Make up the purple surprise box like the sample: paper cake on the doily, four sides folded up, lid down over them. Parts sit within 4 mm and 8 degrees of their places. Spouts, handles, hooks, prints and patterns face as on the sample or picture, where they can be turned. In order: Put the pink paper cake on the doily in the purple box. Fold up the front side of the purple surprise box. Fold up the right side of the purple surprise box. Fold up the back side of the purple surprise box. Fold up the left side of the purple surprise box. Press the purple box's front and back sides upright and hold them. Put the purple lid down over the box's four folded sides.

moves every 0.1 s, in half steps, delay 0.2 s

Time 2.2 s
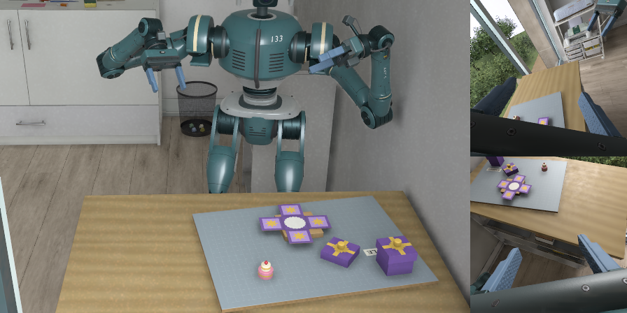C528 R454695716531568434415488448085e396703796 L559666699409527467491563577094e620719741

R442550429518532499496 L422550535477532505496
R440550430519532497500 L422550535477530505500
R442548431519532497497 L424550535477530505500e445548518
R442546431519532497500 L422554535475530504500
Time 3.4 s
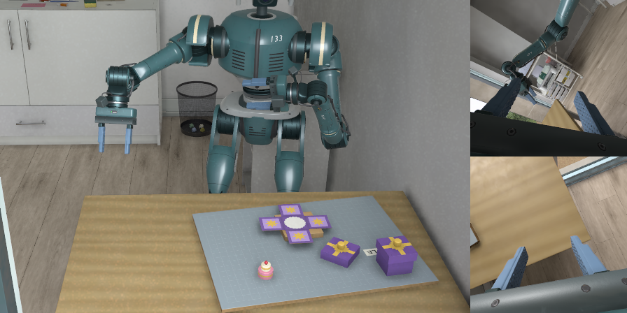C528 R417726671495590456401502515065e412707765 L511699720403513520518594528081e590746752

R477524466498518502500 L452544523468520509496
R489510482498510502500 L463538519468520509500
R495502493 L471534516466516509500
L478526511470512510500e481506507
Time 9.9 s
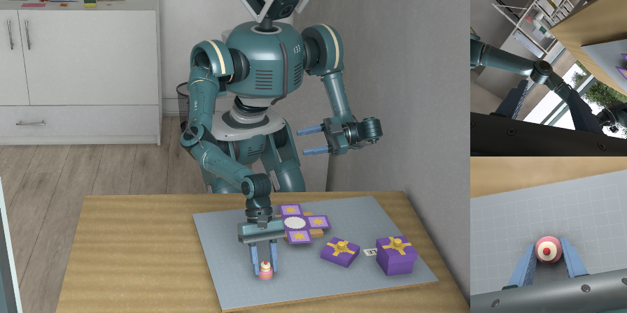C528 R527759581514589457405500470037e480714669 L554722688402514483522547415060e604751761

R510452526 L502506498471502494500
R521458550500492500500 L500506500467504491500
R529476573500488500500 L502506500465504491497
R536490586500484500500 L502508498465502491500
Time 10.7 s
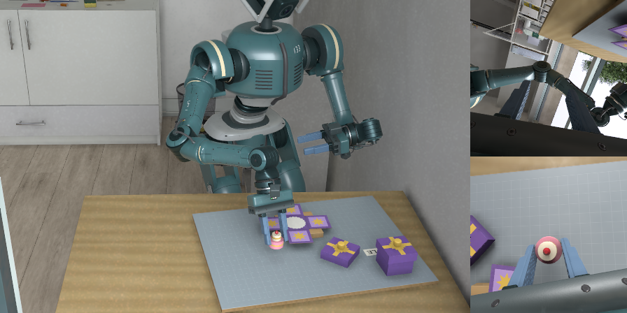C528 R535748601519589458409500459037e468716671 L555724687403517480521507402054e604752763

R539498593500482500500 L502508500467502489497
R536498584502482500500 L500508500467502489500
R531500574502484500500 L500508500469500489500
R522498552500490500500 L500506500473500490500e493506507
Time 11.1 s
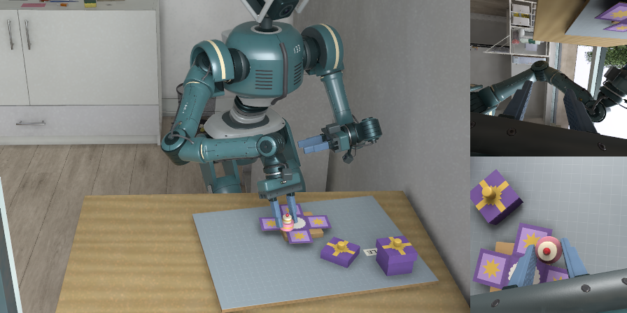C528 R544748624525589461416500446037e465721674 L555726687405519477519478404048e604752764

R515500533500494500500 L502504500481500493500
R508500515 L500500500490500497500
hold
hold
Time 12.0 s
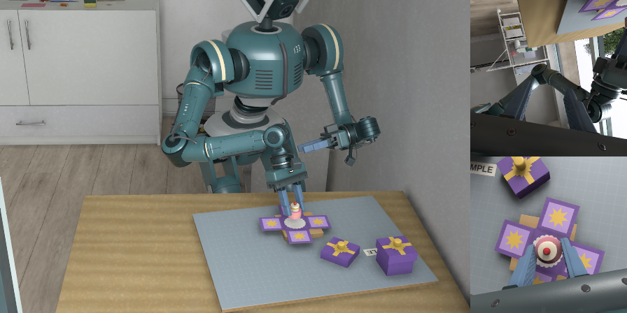C528 R549749634527589463420500440037e465723675 L555727687406521473516458411048e604753766

R503526507 L503508496472498484500
R502516502 L505508493472498482500
R500508500 L505508491473496480497
R500504500500500500514 L506508489475494480500
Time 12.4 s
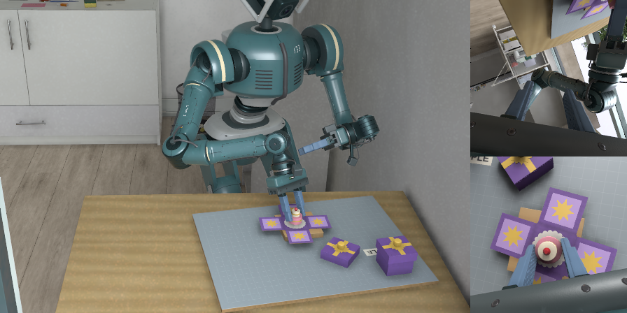C528 R550754636527589463420500440037e465725676 L555728687408525468512443419045e604754767

L506508489482496483497
L507504491488496486500
L505502495
hold
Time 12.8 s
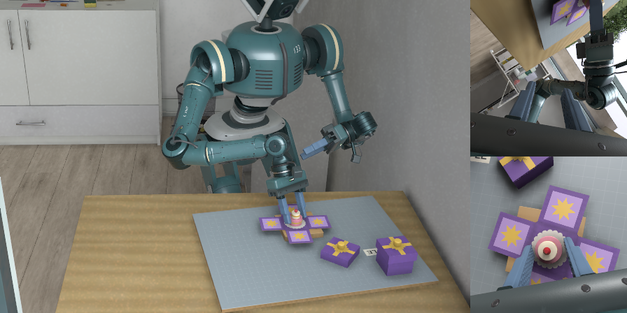C528 R550756636527589463420500440051e465726677 L557730684414532461505428431039e607753768

L498500500500500500500
hold
R500496500
R500486500
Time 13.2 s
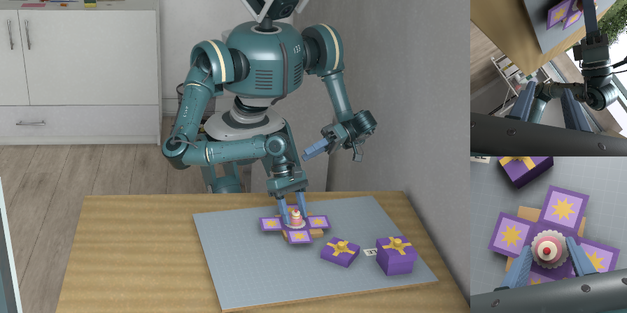C528 R550756636527589463420500440051e465726677 L557730684415533459504426432039e607753768

R498472502
R497454504502500498500
R496440501503502496493
R492450499510508489500
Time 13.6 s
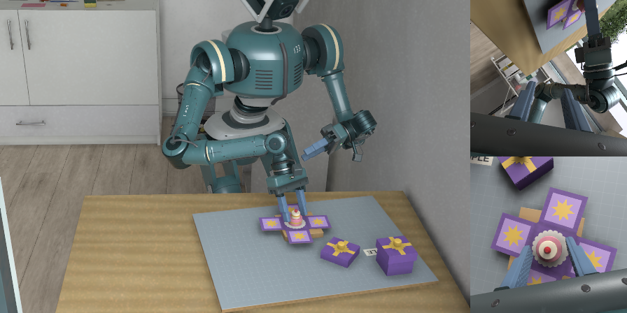C528 R549752636527589463420500440051e465724676 L557730684415533459504426433039e607753768

R487466492517514482488 L502500498498500500500
R486484488521518479500 L503502492497498493500
R486492488524520477493 L508504487494494487500
R488496488524520477500 L513504480489492480500
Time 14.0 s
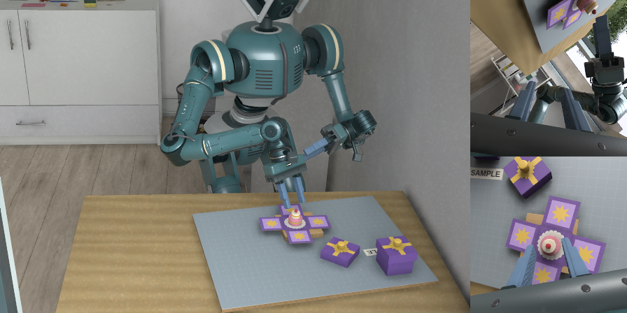C528 R547742635533589469416512446037e463722675 L557730684415533459503426433039e607753768

R488498488522520475494 L516504474486490474494
R488502488522520475500 L519506468486488470500
R487506490522520477493 L519506466489486468500e509488481
R491508491524520477500 L521504465491484468500
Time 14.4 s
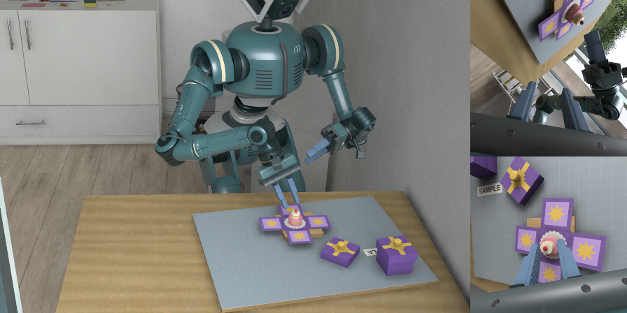C528 R545741633545587478414535463024e459724678 L560731679424543451495421439033e610751766

R491512491522520477483 L521504465490484470497
R491516493522520477500 L523504465490486470500
R493518493522520477500 L524504463493486469500
R493520493522520477500 L524508459493486469500
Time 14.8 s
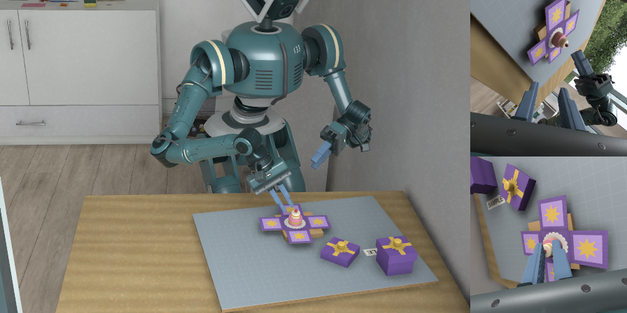C528 R543743631556581485418554483004e455727681 L564732672441554440483419444030e612748761

R495520495522520477500 L523516455492486472500
R495518495519516481500 L520536446495490481500
R497512495514512486500 L517556438496494489500
R498508498507508493500 L515564440e481502489
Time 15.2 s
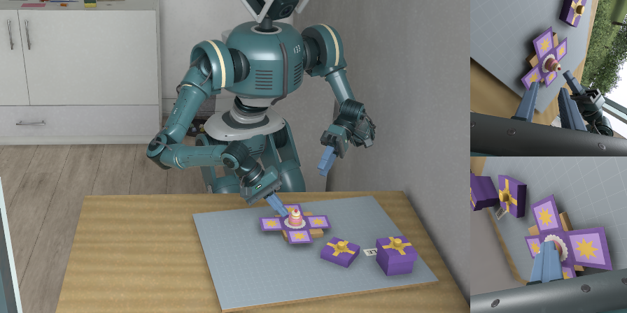C528 R541747630566574488426567501000e453731685 L569734664458561433473421446030e613745757

R500502500 L512558447498498498500e479502489
L508544463
L504528476
L501512490
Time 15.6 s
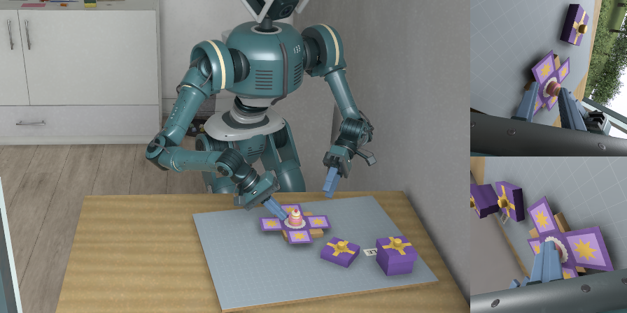C528 R541748629570570489431571510000e452732687 L572747651463562430470421446030e609744754

hold
L500500500
hold
R500502500
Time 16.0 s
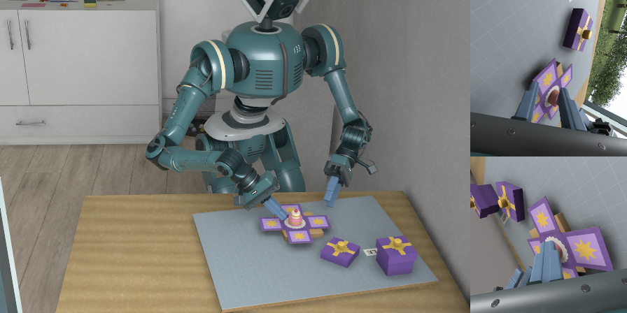C528 R541748629570570489431571510000e452732687 L572750648463561430470421446030e609744754

R506510499
R514522498 L500502500
R518528499 L498512500
R516532498 L498524500502500500500
R509530497 L496534497502500502500
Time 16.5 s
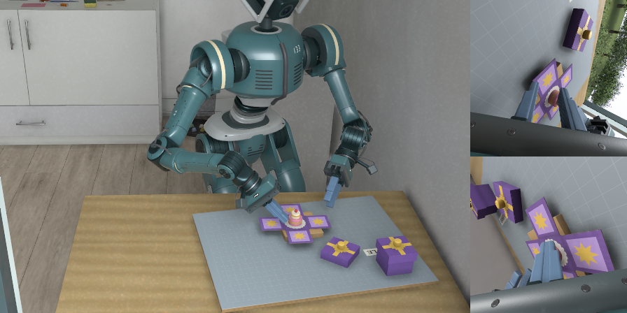C528 R543752629570570489431571510000e454734687 L572751648463561430470421446030e609744754

R504524499e509514507 L495538495502500502500
R502518500 L492528489
R500518502 L491508482
R500520502 L491494480
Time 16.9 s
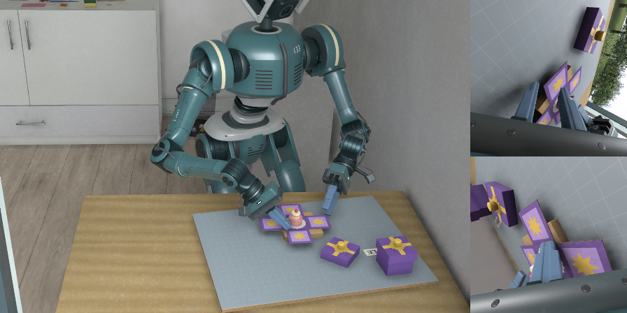C528 R544756628571570488431572510000e455735688 L571757648462562431471421445030e608746755

L492488485
L492474489
L487464492
L479456491
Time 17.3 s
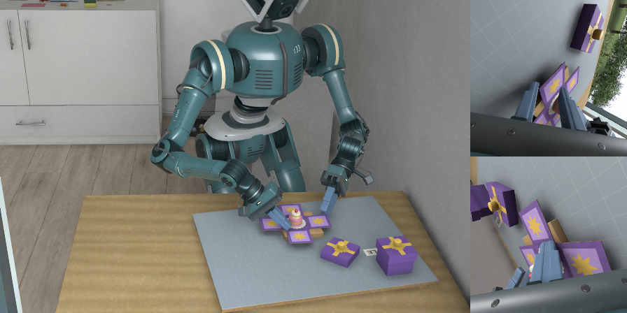C528 R544756628571569488432572509000e455736688 L569756645462562431471421445031e606744752

L472460488
L462466486
L455476487
L451486491
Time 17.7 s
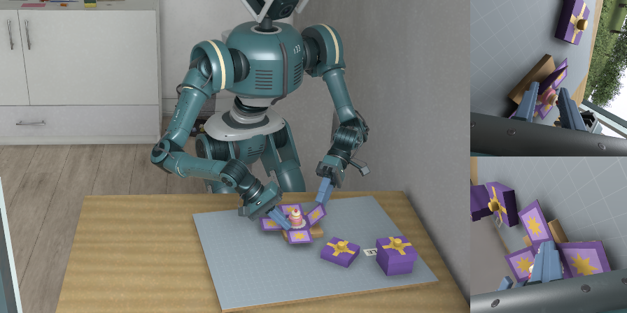C528 R544756628571569488432572510000e455736688 L563746643462562431471421445030e604740746

L455496491
L466502495
L483504495
L500504498
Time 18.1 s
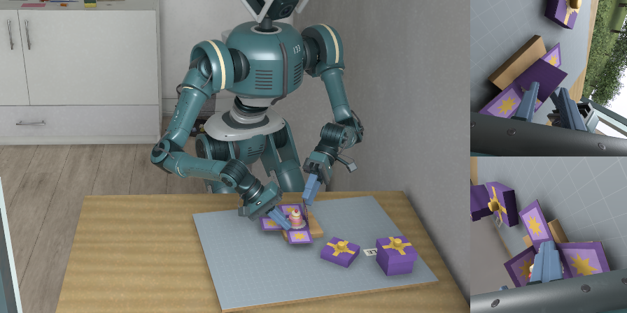C528 R544756628571569488432573509000e455736688 L554744641462562431471421445030e599739743

L514502500e501502504
L538502504e515504510
L556504506e528504514
L560510519500498500500e534514527
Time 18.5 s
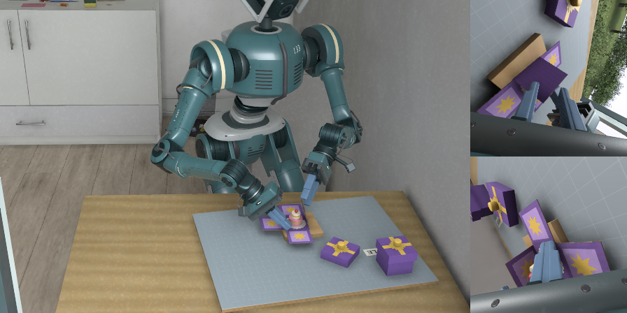C528 R544756628571569488432573509000e455736688 L557744642462562431471421445030e600740744

L547516535500492500500
L509516560502482500500
L468510578502476500500
L434514573500474500500e450550549
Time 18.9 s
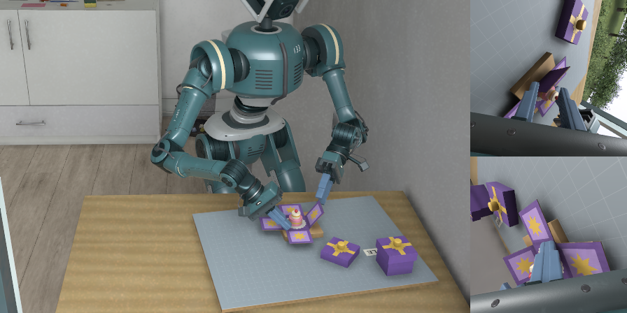C528 R544756628571569488432572509000e455736688 L566747649467562429474422443030e605745752

L425526555500476500500e433542540
L434536535500482500500e443532532
L457542516500488500500
L478540499
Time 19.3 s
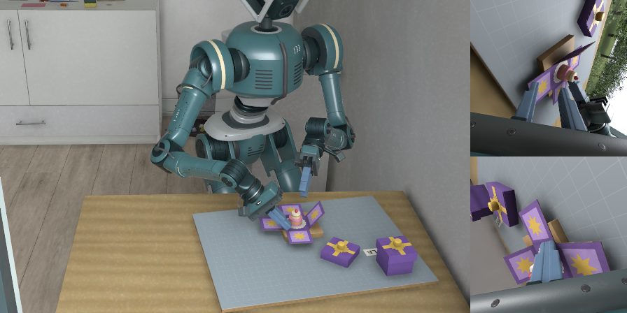C528 R544756628571569488432573509000e455736688 L554750661478562425484422440030e597752760

L492530487
L497512481
L495498479
L496480483
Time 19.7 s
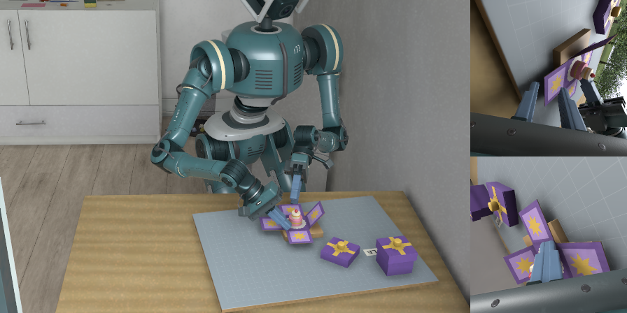C528 R544756628571569488432572509000e455736688 L549757661481562424486422440030e591754762

L500468488
L501458480
L503460470
L502464462
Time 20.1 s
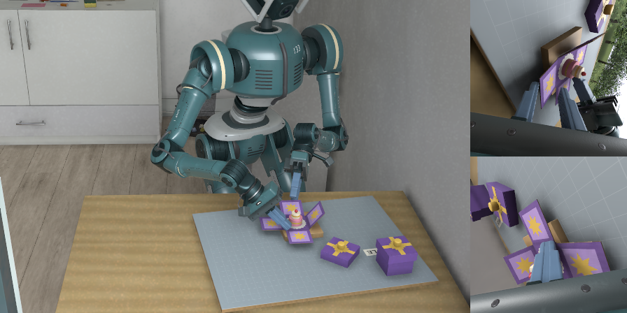C528 R544756628571569488432572509000e455736688 L549751657481562424486422440030e591752757

L503472456
L504484450
L506494448
L507504455
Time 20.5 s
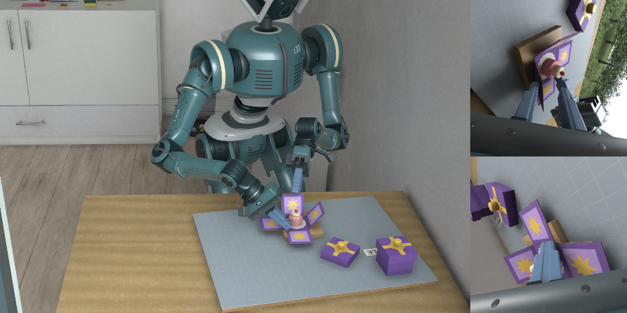C528 R544756628571569488432573509000e455736688 L549745648481562424486422440030e590746749

L505508464
L503508480
L501504496
L497498518
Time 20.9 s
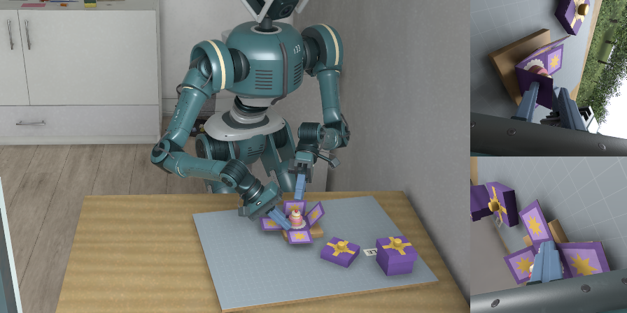C528 R544756628571569488432573509000e455736688 L550746641481562424486422439030e589743745

R500518502 L497498536e498520524
R500510502 L496504556
R498500502 L500510565502504500500
R489490504 L529508551506516499500
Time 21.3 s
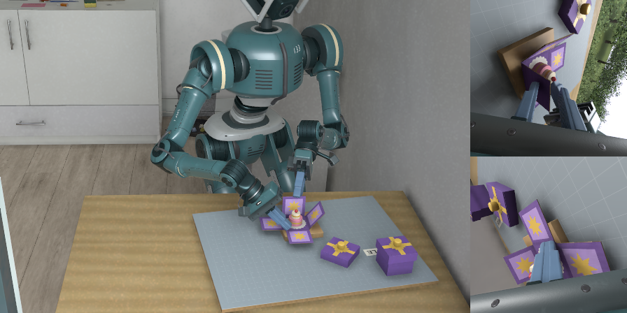C528 R544756628571569488432572510000e456736688 L550745648481562424486422440030e589746749

R475480506 L559502527509528495493
R454474509499496496500 L562498503509534495500
R437478515499494492524 L542502490511534496473
R428484520500492488500 L512508475511532496500
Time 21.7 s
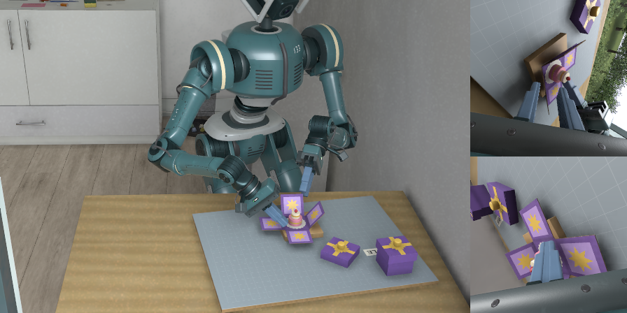C528 R541753629571570489431572510000e453735688 L557746656472565430476424439023e597748753

R434490520498490486526 L489514466509530495500
R449496517498490488500 L481516467507524497500
R466498513500492490500 L484514475505518497500
R483500507 L492508487502510498500
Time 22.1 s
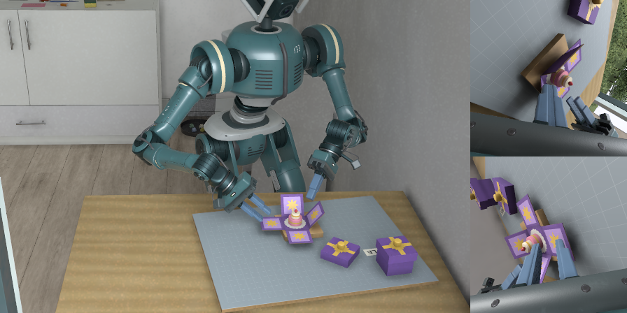C528 R526750633578563493438578504030e439732696 L558749649458571444458430442000e603739745

L499502496
hold
hold
L497506495
R500502500 L492514489
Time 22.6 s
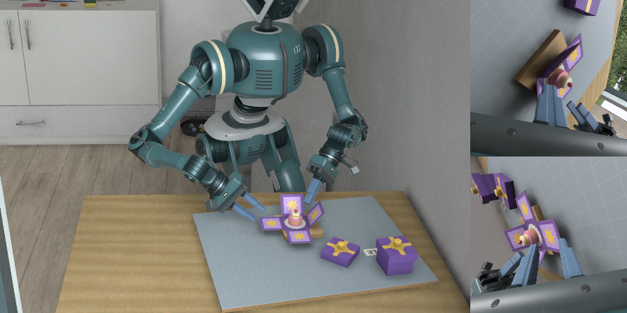C528 R524750634579561494439579503030e438732698 L557749648456572446455431444000e603737743

R502512500 L485520481500502502500
R506524499500502502500 L483524477
R512530500 L489526482
R516528500500502502500 L494524489
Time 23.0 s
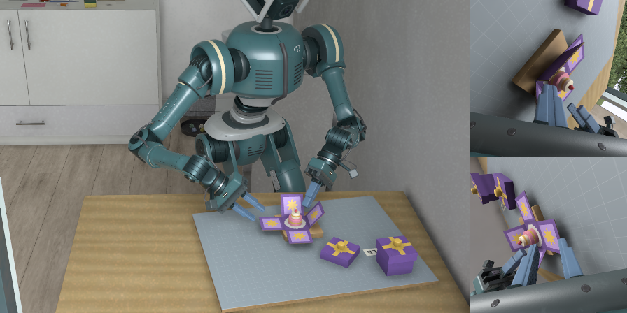C528 R524751634579561494439579503030e438732698 L555752646455572447455430444000e601737742

R520516499 L497522495
R520502499 L498518498
R514484498 L498516500
R510470500 L500518500502500500500
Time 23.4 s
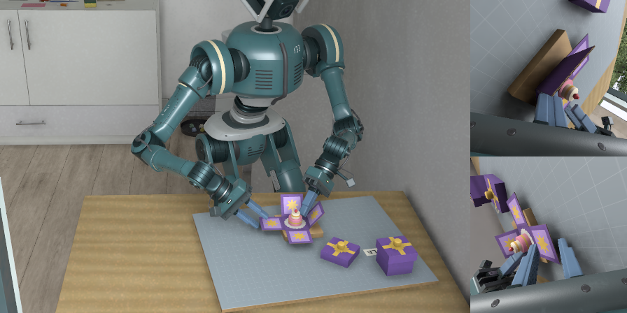C528 R527756634578562493438579504030e440734698 L553757643455572447456430444000e599737741

R516460500e510496487 L500518500
R526458502
R536464501
R544472503
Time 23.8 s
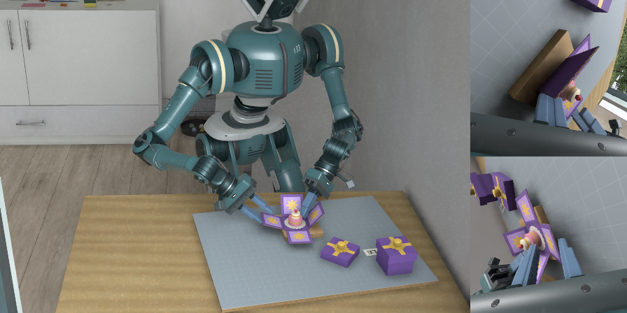C528 R531749634578562493438578504030e443734694 L553758643454571446456429444000e599737742

R548482501
R550492504
R546504503
R536510501
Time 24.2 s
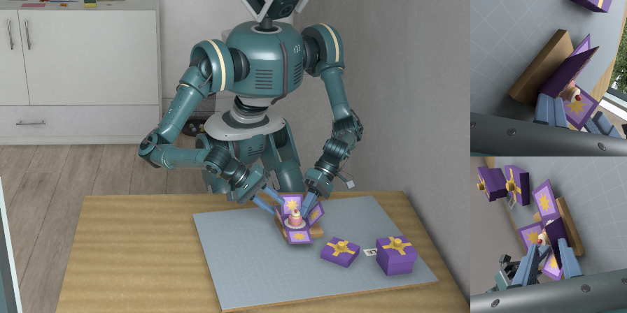C528 R538744635578562493438578504030e447733691 L553758643454571446456429445000e599737742

R520510499
R504504499 L500518502
R484498498
R464494495
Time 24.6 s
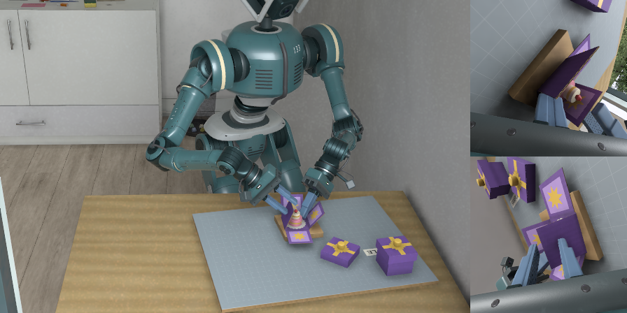C528 R546745636578562493438579504030e452735689 L553758643454571446456429445000e599737742

R445500492
R434504484
R446506453500496502500
R473504421502492502500
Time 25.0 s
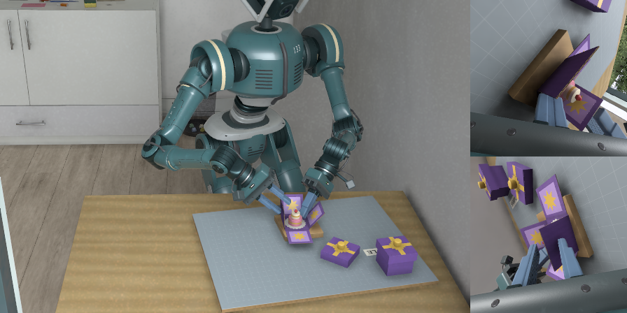C528 R538745635578562493438579504030e445733692 L553758643454571446456429445000e599737742

R519512414501490504500
R551526429501490504500
R560540452499492504500
R549546471499494504500
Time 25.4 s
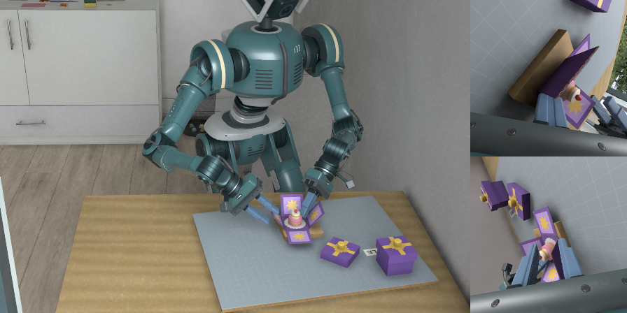C528 R535746620577563498437577501030e457729682 L553758643454571446456429445000e599737742

R532542487
R523532495
R518520499498500500500
R518506501496496499500
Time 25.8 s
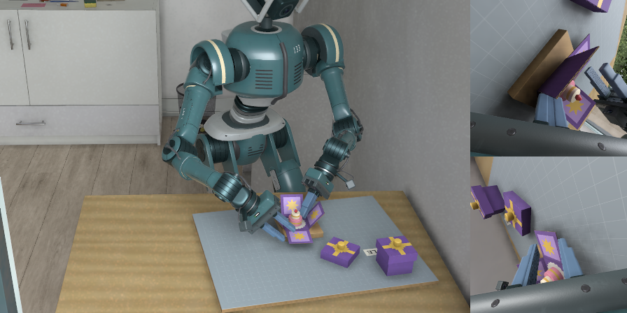C528 R544755615576565501435576498030e466729679 L553758643454571446456429445000e599737742

R512494502490488499500
R506488503482478499500
R501488504478472499500
R499490504476470498495e509498495
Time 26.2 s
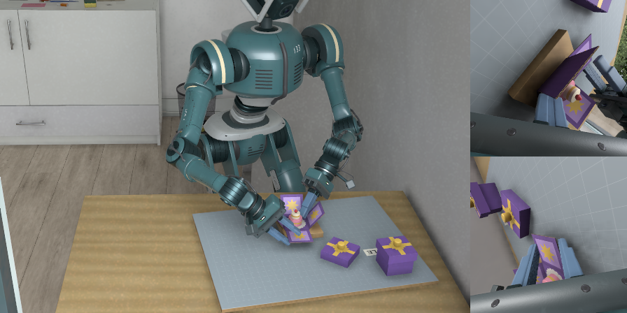C528 R547755615576565501436576493030e468730679 L553758643454571446456429445000e599737742

R499490504476470498500
R501490504476470498500
R501490506476470498500
R499492506476470498500
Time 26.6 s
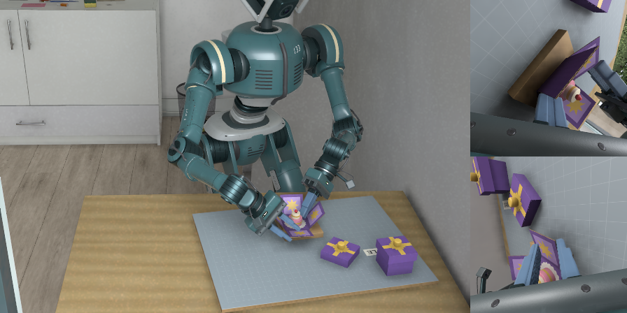C528 R547753616576565507441572464025e470728677 L553758643455571446456429445000e599737742

R499492506476470498500
R501492506476470498496
R501494508476470498500
R501494508478470499500
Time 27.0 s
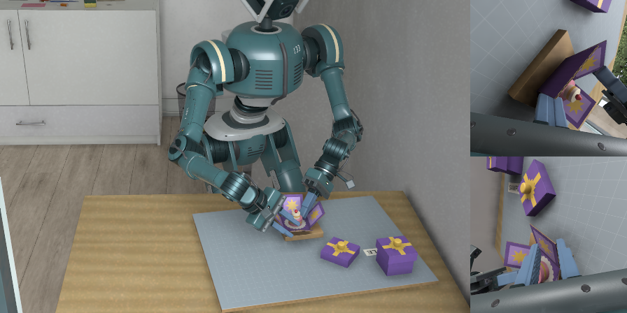C528 R547751618574566511453564439025e470726676 L553758643455571446456429445000e599737742

R503494507478470499500
R505494507476470498500
R505494509476470498500
R505494509476470498495
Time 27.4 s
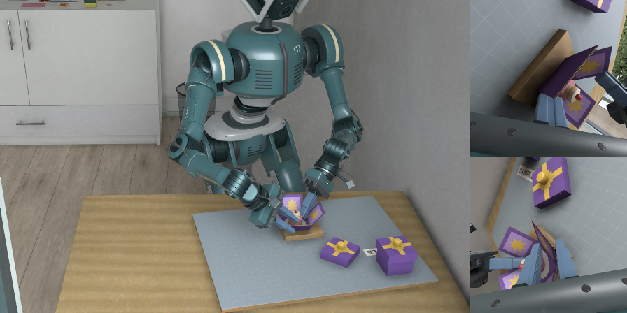C528 R547749619572568515466554423021e471725675 L553758643455570446456429445000e599737742

R509494509476470498500
R510494512478470499500
R514494516478470499500
R514494516478472499500
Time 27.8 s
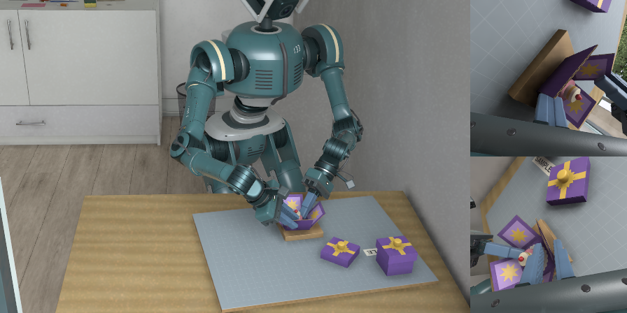C528 R548748621569570518485538409016e472723674 L553758643455571446456429445000e599737742

R512494516480476499500
R508496511486482498500
R503498505492490499500 L500518502
hold
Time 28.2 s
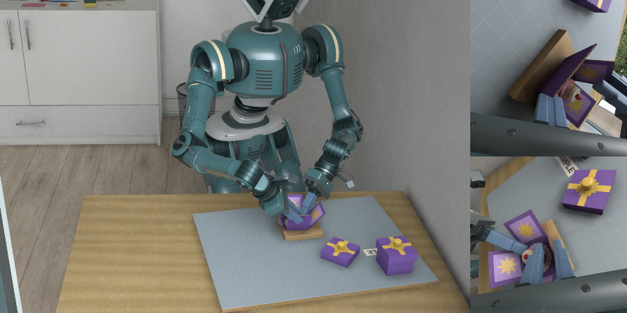C528 R551746625565573521507522403016e473722673 L553758643454570446456429445000e599737742

hold
R500502498502500500484
hold
R500502500500500500500
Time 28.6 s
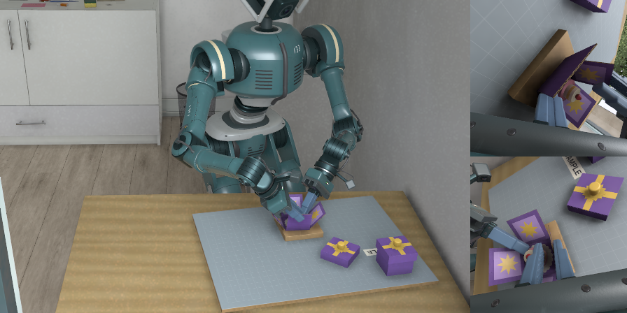C528 R551745626565573521510519402016e473722673 L553758643454571446456429445000e599737742

hold
hold
hold
hold
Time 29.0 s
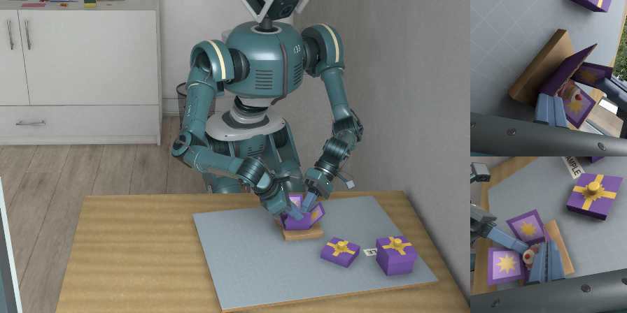C528 R551746625565574520510519402001e473722673 L553758643454571446456429445000e599737742

hold
L500510500
L498502500
L498492502e492500499
L501482504502498500500
L511466518
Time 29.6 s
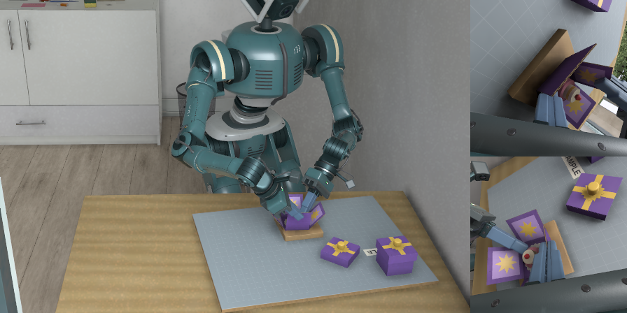C528 R551746625565573521510519402000e473722673 L553757643455572447456430444000e598737741

L527456532
L543462553
L551476566498502500500
L537486564493502491500
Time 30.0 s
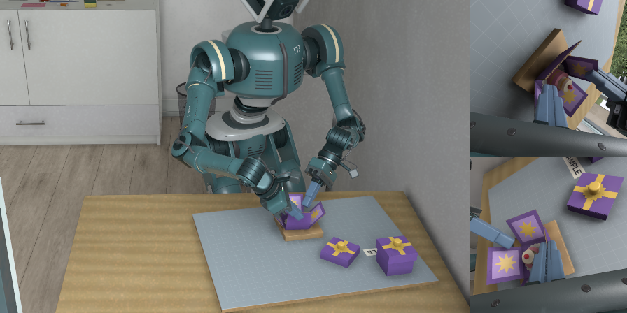C528 R551746626565573521510520402000e473722673 L558749649455572447456430443000e603739744

L512492554487504480513
L489496543484506471500
L481498532482506469520
L476498525482506469500
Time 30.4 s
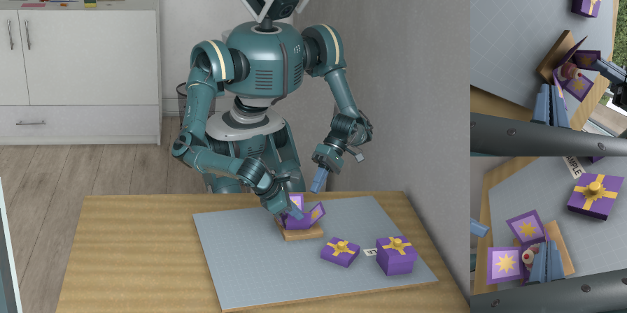C528 R551746626565573521510520402000e473722673 L563747660461572442448431449006e609742752

L475500520480506469516
L476502515480506469500e491506505
L476504509482506471519
L475504502484506473500
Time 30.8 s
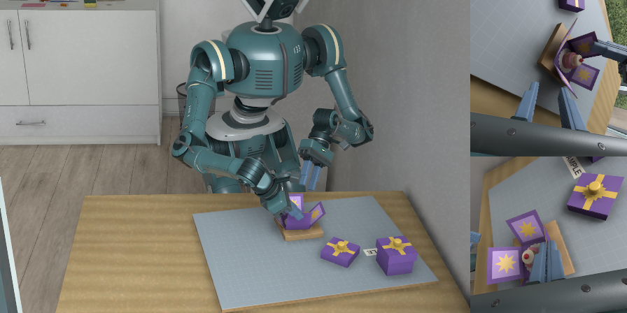C528 R551746626565573521510520402000e473722673 L557747666477570433430440462036e610744754

L476504498484504473520
R500502502494500499500 L478504499484504473500
R499502508486500498500 L478504499484504473520
R498502512482500499500 L478504497484504475500
